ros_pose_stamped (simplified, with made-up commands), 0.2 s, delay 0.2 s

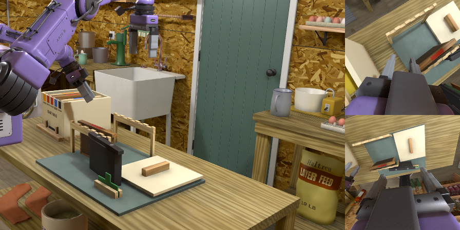R 583 -71 1302, 0 0 -100, 0 -100 0, 94. L 571 250 1081, 41 -36 -84, -66 -75 -1, 39. Base. Camera -266 -1157 1464, 65 71 -26, 74 -67 5
right_pose: {position: {x: 0.5826, y: -0.0708, z: 1.3022}, orientation: {x: 1.000, y: 0.000, z: 0.000, w: 0.000}}
right_gripper: {position: 0.0940}
left_pose: {position: {x: 0.5714, y: 0.2501, z: 1.0808}, orientation: {x: 0.897, y: -0.338, z: 0.267, w: 0.098}}
left_gripper: {position: 0.0392}
base: {forward: 0.0000, left: 0.0000, turn_left: 0.000}

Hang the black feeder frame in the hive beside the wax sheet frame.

right_pose: {position: {x: 0.5827, y: -0.0709, z: 1.3022}, orientation: {x: 1.000, y: 0.000, z: 0.000, w: 0.000}}
left_pose: {position: {x: 0.5275, y: 0.1359, z: 1.0751}, orientation: {x: 0.823, y: -0.493, z: 0.243, w: 0.145}}
